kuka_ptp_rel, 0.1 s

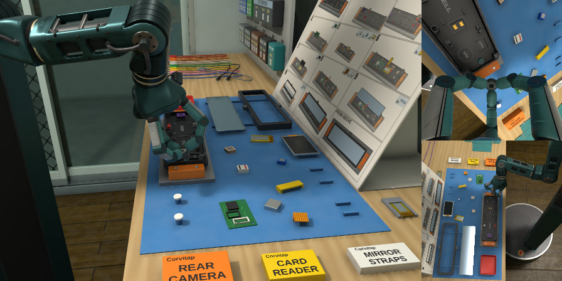R joints -17 -15 112 28 -106 44, 292 118 66, 32 11 -94, 86 -45 24, 17, tips 0 -18 136, 15 8 136, -14 8 137. Torso joints 811. Base. Camera 594 -423 370, -37 83 -41, 92 40 -2

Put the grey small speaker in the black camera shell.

PTP_REL {A1 -1.80, A2 0.81, A3 -0.63, A4 2.12, A5 1.16, A6 8.83}
GRIP(2.5)
